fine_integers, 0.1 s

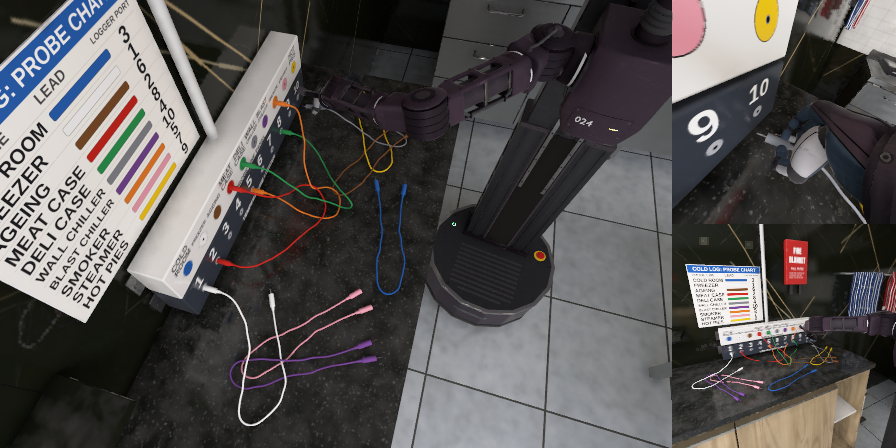R 183 -692 46, 13 -40 -90, -96 -30 -1, 2, tips 15 28 90, 17 47 91, 6 38 53, -9 35 48, -18 34 43. Base. Camera 938 -235 903, -44 -24 -87, -43 90 -3
18289,-69218,4570,22856,-16868,5168,164,1472,2838,8963,1660,4741,9089,557,3784,5281,-851,3488,4782,-1795,3441,4283,0,0,0

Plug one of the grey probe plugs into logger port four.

18219,-69174,9792,22862,-16858,5139,0,1572,3438,8763,1660,4141,8789,559,3789,5270,-851,3588,4682,-1795,3541,4283,-6,1,1
